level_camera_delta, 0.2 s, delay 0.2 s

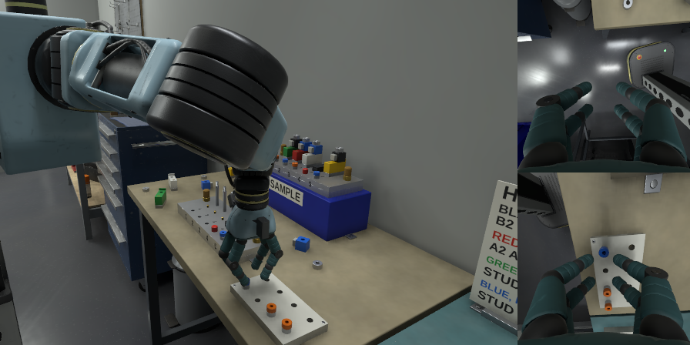R -7 373 575, 0 100 0, 88 0 47, 25, tips 19 -21 131, 19 20 131, -19 20 131, -19 -21 131. L -549 257 1121, 0 100 0, 46 0 -89, 32, tips 19 24 131, 19 -24 131, -19 -24 131, -19 24 131. Base. Camera 1288, 1 30 95, 100 -2 0

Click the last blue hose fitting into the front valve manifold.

R500512501500500500499t500500500i500500500m500501500r500499500 L500500500500500500501t500500500i500500500m500500500r500500500 B500500500
